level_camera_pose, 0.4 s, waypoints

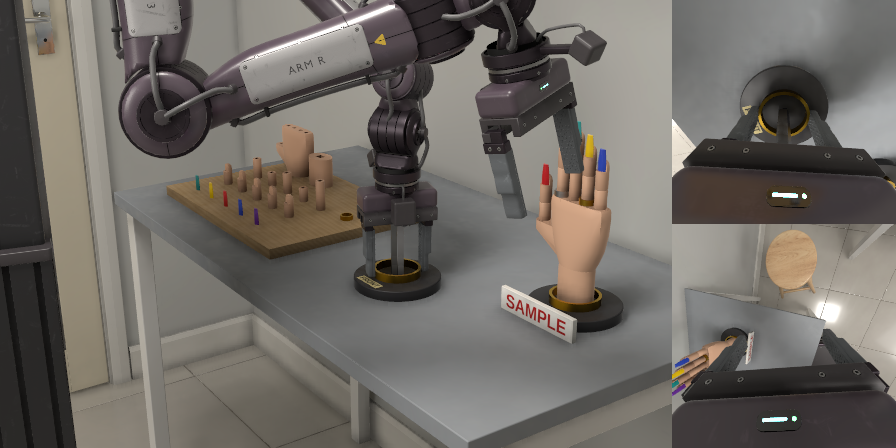R 213 322 1008, 24 97 0, -65 16 -74, 110. L 78 564 1385, 0 100 0, 98 0 21, 71. Base. Camera 1346, -1 34 94, 100 2 0
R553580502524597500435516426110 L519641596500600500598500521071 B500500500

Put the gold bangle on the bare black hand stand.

R553581502 L519641596500600500598500521084
